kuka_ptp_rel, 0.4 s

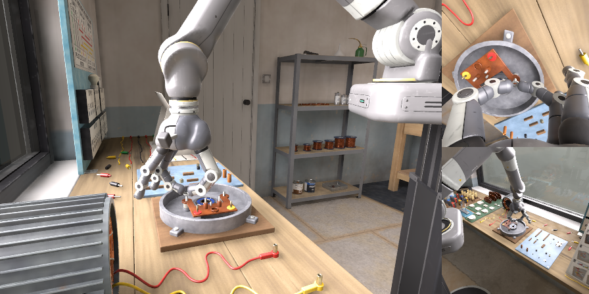R joints -14 47 18 102 -34 40 41, 543 262 54, 0 0 -100, 100 -9 0, 7, tips 0 -17 158, 30 101 173, 0 14 160, -30 100 174. Torso joints 901. Base. Camera 339 792 286, 22 -95 -22, -97 -23 0

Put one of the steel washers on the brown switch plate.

PTP_REL {A1 -1.85, A2 1.04, A3 -1.53, A4 -0.46, A5 -1.10, A6 -0.55, A7 1.39}
GRIP(0.0)
